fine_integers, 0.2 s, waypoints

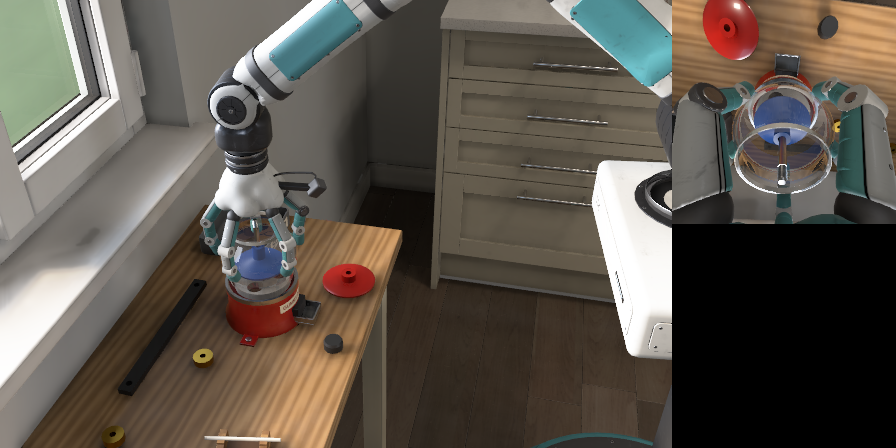R 656 -17 125, 0 0 -100, 83 56 0, 111, tips 0 -65 147, 60 -20 147, 37 50 147, -37 50 147, -61 -20 147. Base. Camera 384 862 801, 14 -81 -57, -99 -14 -4
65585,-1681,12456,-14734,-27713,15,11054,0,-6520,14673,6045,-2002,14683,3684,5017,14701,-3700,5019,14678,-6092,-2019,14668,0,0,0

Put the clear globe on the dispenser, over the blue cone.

65624,-1859,12332,-14685,-27804,7,9641,0,-5411,14670,4105,-1311,14498,2477,3466,14504,-2495,3462,14479,-4128,-1335,14481,-12,-3,0
